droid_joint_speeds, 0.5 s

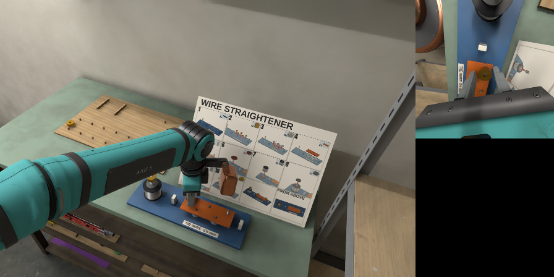R joints 39 -3 114 0 70 49, 483 -339 60, 0 0 -100, 100 3 0, 38. Camera -41 -347 763, 74 -4 -67, 1 -100 7

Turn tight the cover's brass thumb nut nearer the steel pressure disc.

[0.00, 0.00, 0.00, 0.00, 0.00, -1.78, 0.66]
